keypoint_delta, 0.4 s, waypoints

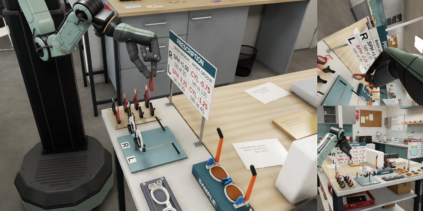R -13 412 771, 32 81 -49, 93 -19 31, 0, tips 20 46 149, 22 64 150, 8 53 78, -13 51 69. Base. Camera 1518, 2 57 82, 100 -3 0

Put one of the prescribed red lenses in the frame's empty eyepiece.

R480509340500499500500499500t501507498i501493498m500500500r500500501 B500500500
